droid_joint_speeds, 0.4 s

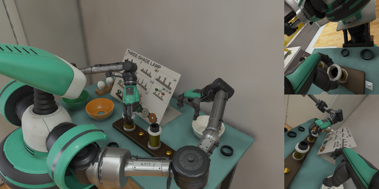R joints 107 60 -87 82 131 -76 -59, 539 -232 194, 2 14 -99, 16 98 14, 72, tips 15 3 124, 24 90 126, 6 90 125, -10 40 66, -21 39 59. L joints 88 30 -72 94 117 -90 -70, 414 11 116, 2 -1 -100, 71 71 0, 53, tips 15 -12 124, 23 -80 125, 6 -81 125, -10 -42 57, -22 -41 51. Torso joints 225. Base. Camera -140 -652 823, 57 59 -57, 71 -70 -1

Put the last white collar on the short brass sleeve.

[0.00, 0.00, 0.00, 0.00, 0.00, 0.00, 0.00, 0.25, 0.000, 0.000, 0.000, 0.000, 0.000, 0.000, 0.000, 0.000, 0.000, 0.000, 0.000, 0.000, 0.000, 0.000, 0.000, -0.13, 0.03, -0.03, 0.01, -0.09, 0.09, -0.10, 0.59, 0.000, 0.000, 0.000, 0.000, 0.000, 0.000, 0.000, 0.000, 0.000, 0.000, 0.000, 0.000, 0.000, 0.000, 0.000, 0.000, 0.000, 0.000, 0.000]
